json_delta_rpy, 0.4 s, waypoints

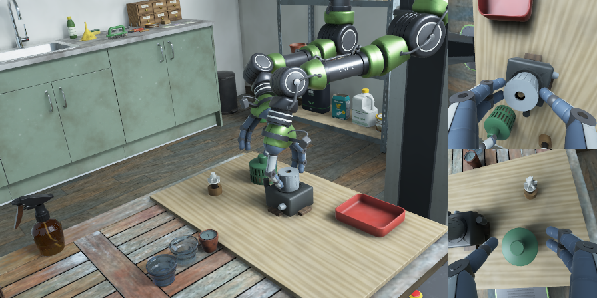R 554 -175 871, 46 5 -89, -7 -99 -9, 78, tips 0 -49 146, 12 47 147, -12 47 147. L 608 -5 862, -23 0 -97, 97 3 -23, 55, tips 0 37 146, 12 -35 147, -12 -36 147. Camera 1341 673 1381, -57 -72 -40, -75 65 -10

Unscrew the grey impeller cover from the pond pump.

{"right": {"position": {"x": 75.3, "y": -16.8, "z": -6.2}, "rotation": {"roll": 3.7, "pitch": 17.8, "yaw": -27.6}, "grip": 0.40, "thumb": {"thumb_x": 0.0, "thumb_y": 14.9, "thumb_z": -0.9}, "index": {"index_x": 0.0, "index_y": -13.7, "index_z": -1.0}, "middle": {"middle_x": 0.0, "middle_y": -13.5, "middle_z": -1.0}}, "left": {"position": {"x": 0.4, "y": -0.2, "z": -0.1}, "grip": 0.27, "thumb": {"thumb_x": 0.0, "thumb_y": -3.9, "thumb_z": 0.0}, "index": {"index_x": 0.0, "index_y": 7.8, "index_z": 0.0}, "middle": {"middle_x": 0.0, "middle_y": 3.5, "middle_z": 0.1}}}
